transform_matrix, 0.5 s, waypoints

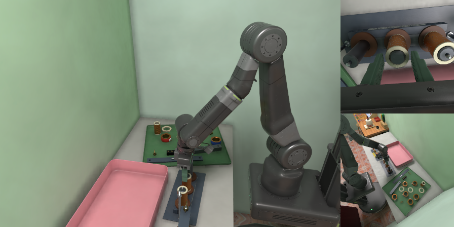R 433 80 114, 0 0 -100, 3 100 0, 44. Base. Camera 313 818 795, 21 -86 -48, -97 -22 -3
matrix: -0.999 0.033 0.000 0.433 0.033 0.999 -0.003 0.080 0.000 -0.003 -1.000 0.114; gripper: 0.044
base: 0.000 0.000 0.000

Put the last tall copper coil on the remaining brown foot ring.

matrix: -0.999 0.034 0.000 0.478 0.034 0.999 -0.002 -0.002 0.000 -0.002 -1.000 0.161; gripper: 0.053
